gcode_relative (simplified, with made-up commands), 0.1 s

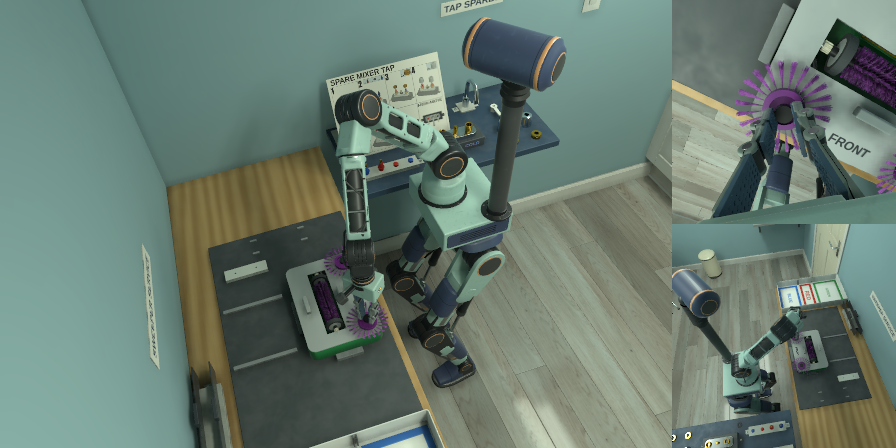R 381 274 107, 0 1 -100, 68 -74 0, 21. Base. Camera 594 1131 1490, -13 -66 -74, -95 30 -10

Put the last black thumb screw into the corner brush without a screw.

G91 G1 X-0.5 Y-0.3 Z-0.9 A0.0 B0.0 C0.0 S15.7
